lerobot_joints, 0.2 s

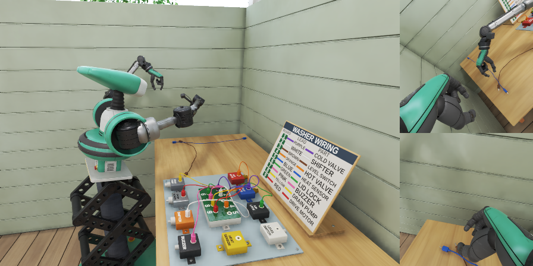R joints 107 -5 -91 46 130 -62 -8, 526 215 167, -44 24 -87, 48 88 0, 15, tips 15 26 124, 15 69 125, 6 43 74, -10 40 66, -22 39 60. L joints 134 78 -75 91 109 -101 -8, 423 386 380, 0 -1 -100, -85 52 0, 16, tips 15 -25 124, 16 -68 125, 7 -43 74, -10 -40 65, -21 -39 60. Torso joints 205. Base. Camera -155 -1183 594, 48 82 -32, 86 -51 0
{"right_j1.pos": 107.0, "right_j2.pos": -5.0, "right_j3.pos": -90.9, "right_j4.pos": 46.2, "right_j5.pos": 130.5, "right_j6.pos": -61.7, "right_j7.pos": -7.9, "right_grip.pos": 16, "right_thumb_x.pos": 14.8, "right_thumb_y.pos": 25.5, "right_thumb_z.pos": 124.0, "right_index_x.pos": 15.2, "right_index_y.pos": 68.5, "right_index_z.pos": 125.0, "right_middle_x.pos": 6.5, "right_middle_y.pos": 43.3, "right_middle_z.pos": 74.5, "right_ring_x.pos": -9.9, "right_ring_y.pos": 40.4, "right_ring_z.pos": 66.1, "right_little_x.pos": -21.5, "right_little_y.pos": 38.5, "right_little_z.pos": 59.6, "left_j1.pos": 134.0, "left_j2.pos": 77.7, "left_j3.pos": -74.8, "left_j4.pos": 91.1, "left_j5.pos": 109.2, "left_j6.pos": -101.4, "left_j7.pos": -7.7, "left_grip.pos": 16, "left_thumb_x.pos": 15.2, "left_thumb_y.pos": -25.1, "left_thumb_z.pos": 124.1, "left_index_x.pos": 15.5, "left_index_y.pos": -68.3, "left_index_z.pos": 125.1, "left_middle_x.pos": 6.5, "left_middle_y.pos": -43.4, "left_middle_z.pos": 73.9, "left_ring_x.pos": -9.5, "left_ring_y.pos": -40.2, "left_ring_z.pos": 65.5, "left_little_x.pos": -21.4, "left_little_y.pos": -38.9, "left_little_z.pos": 59.9, "t1.pos": 205.0, "forward.pos": 0.0, "left.pos": 0.0, "turn_left.pos": 0.0}

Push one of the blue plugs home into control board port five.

{"right_j1.pos": 103.9, "right_j2.pos": -3.7, "right_j3.pos": -91.5, "right_j4.pos": 49.2, "right_j5.pos": 128.6, "right_j6.pos": -58.6, "right_j7.pos": -8.1, "right_grip.pos": 16, "right_thumb_x.pos": 15.3, "right_thumb_y.pos": 25.6, "right_thumb_z.pos": 124.0, "right_index_x.pos": 14.7, "right_index_y.pos": 69.0, "right_index_z.pos": 125.1, "right_middle_x.pos": 6.4, "right_middle_y.pos": 43.4, "right_middle_z.pos": 74.6, "right_ring_x.pos": -9.9, "right_ring_y.pos": 40.6, "right_ring_z.pos": 66.0, "right_little_x.pos": -21.3, "right_little_y.pos": 38.5, "right_little_z.pos": 59.6, "left_j1.pos": 134.0, "left_j2.pos": 77.6, "left_j3.pos": -74.8, "left_j4.pos": 91.1, "left_j5.pos": 109.2, "left_j6.pos": -101.4, "left_j7.pos": -7.7, "left_grip.pos": 16, "left_thumb_x.pos": 15.7, "left_thumb_y.pos": -25.9, "left_thumb_z.pos": 124.4, "left_index_x.pos": 15.2, "left_index_y.pos": -68.8, "left_index_z.pos": 125.1, "left_middle_x.pos": 6.5, "left_middle_y.pos": -43.4, "left_middle_z.pos": 73.9, "left_ring_x.pos": -9.5, "left_ring_y.pos": -40.2, "left_ring_z.pos": 65.2, "left_little_x.pos": -21.2, "left_little_y.pos": -38.9, "left_little_z.pos": 60.0, "t1.pos": 204.9, "forward.pos": 0.1, "left.pos": -0.2, "turn_left.pos": 0.0}
